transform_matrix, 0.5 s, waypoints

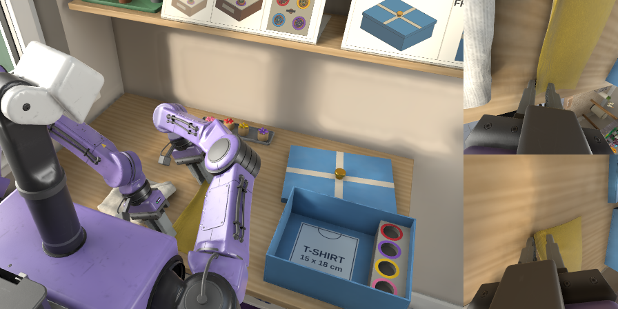R 538 -17 22, -1 -47 -88, -2 -88 47, 21. L 314 -11 22, -1 -47 -88, -2 -88 47, 21. Base. Camera -247 -410 841, 71 28 -64, 38 -93 1
right matrix: 1.000 -0.017 -0.008 0.538 -0.019 -0.884 -0.468 -0.017 0.000 0.468 -0.884 0.022; gripper: 0.021
left matrix: 1.000 -0.017 -0.012 0.314 -0.020 -0.883 -0.470 -0.011 -0.003 0.470 -0.883 0.022; gripper: 0.021
base: 0.000 0.000 0.000

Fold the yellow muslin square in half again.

right matrix: 1.000 -0.016 -0.008 0.538 -0.018 -0.890 -0.456 -0.009 0.000 0.456 -0.890 0.032; gripper: 0.025
left matrix: 1.000 -0.019 -0.007 0.314 -0.020 -0.892 -0.452 -0.004 0.003 0.452 -0.892 0.032; gripper: 0.025
